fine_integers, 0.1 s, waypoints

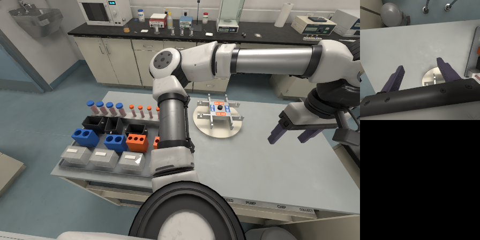R 488 -273 281, -1 -1 -100, -14 99 -1, 78. Base. Head 6 50. Camera 247 8 614, 64 7 -77, 11 -99 0
48763,-27299,28113,2244,-31257,194,7800,0,0,0,1053,8740

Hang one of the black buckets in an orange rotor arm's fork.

51480,-25154,27416,2966,-31268,-44,7800,3,-78,0,1015,8694
